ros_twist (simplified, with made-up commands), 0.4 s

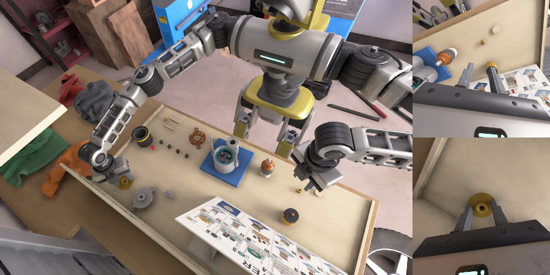R 603 -329 869, 0 0 -100, -83 56 0, 42. L 330 220 1004, 0 0 -100, 52 85 0, 35. Base. Camera 628 167 1586, -40 -38 -83, -55 83 -11

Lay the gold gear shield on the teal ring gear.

right_twist: {linear: {x: 0.001, y: 0.001, z: -0.003}, angular: {x: 0.00, y: 0.00, z: 0.00}}
right_gripper: {position: 0.030}
left_twist: {linear: {x: 0.000, y: 0.000, z: 0.000}, angular: {x: 0.00, y: 0.00, z: 0.00}}
left_gripper: {position: 0.035}
cmd_vel: {linear: {x: 0.000, y: 0.000}, angular: {z: 0.000}}
